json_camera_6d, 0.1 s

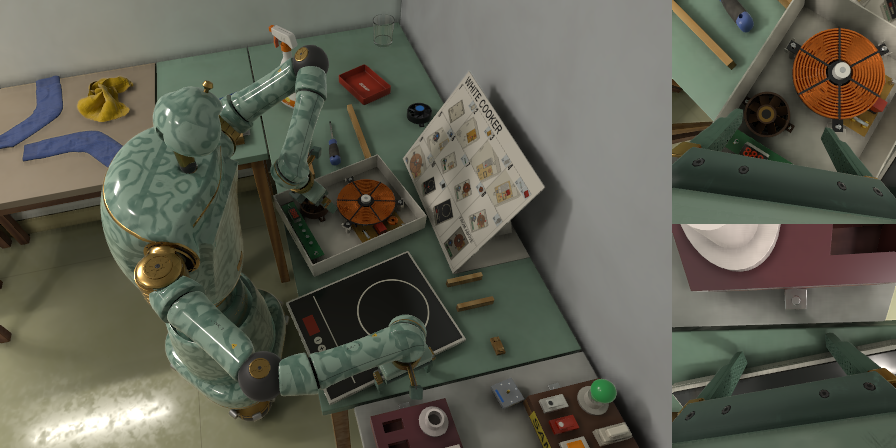R 158 357 1157, 9 62 78, -91 36 -18, 110. L -52 -76 1387, 28 26 92, 72 58 -38, 110. Base. Camera 1159, -5 -61 -79
{"right": {"position": [0.158, 0.357, 1.157], "rotation": [0.396, 0.699, -0.595, -0.914, 0.361, -0.184], "gripper": 0.110}, "left": {"position": [-0.052, -0.076, 1.387], "rotation": [0.634, -0.773, 0.026, 0.722, 0.579, -0.379], "gripper": 0.110}, "base": [0.000, 0.000, 0.000]}

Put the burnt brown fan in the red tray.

{"right": {"position": [0.158, 0.357, 1.157], "rotation": [0.396, 0.699, -0.595, -0.914, 0.362, -0.184], "gripper": 0.110}, "left": {"position": [-0.059, -0.087, 1.397], "rotation": [0.512, -0.857, 0.062, 0.817, 0.464, -0.341], "gripper": 0.110}, "base": [0.000, 0.000, 0.000]}
